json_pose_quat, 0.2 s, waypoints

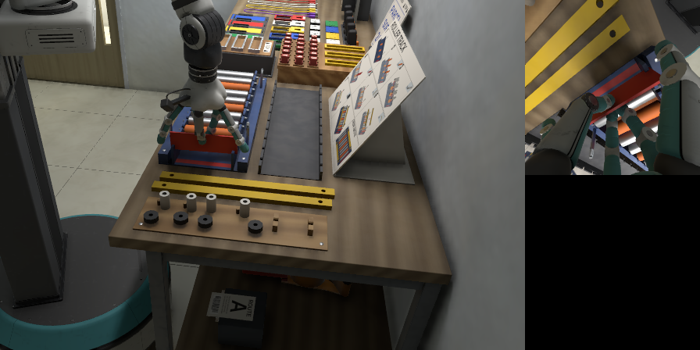R 381 -304 876, 0 5 -100, 37 93 5, 1, tips 0 -8 146, 89 -29 145, 5 7 148, -6 7 147, -100 -32 140. Base. Camera 221 -1242 1425, 26 78 -56, 96 -27 6
{"arm": {"position": [0.381, -0.304, 0.876], "rotation": [0.005, -0.186, -0.982, -0.027], "gripper": 0.001, "thumb": [0.000, -0.008, 0.146], "index": [0.089, -0.029, 0.145], "middle": [0.005, 0.007, 0.148], "ring": [-0.006, 0.007, 0.147], "little": [-0.100, -0.032, 0.140]}, "base": [0.000, 0.000, 0.000]}

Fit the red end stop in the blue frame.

{"arm": {"rotation": [0.004, -0.186, -0.982, -0.026], "gripper": 0.008, "thumb": [-0.002, 0.009, 0.135], "middle": [-0.009, -0.011, 0.132], "ring": [0.004, -0.003, 0.139]}}
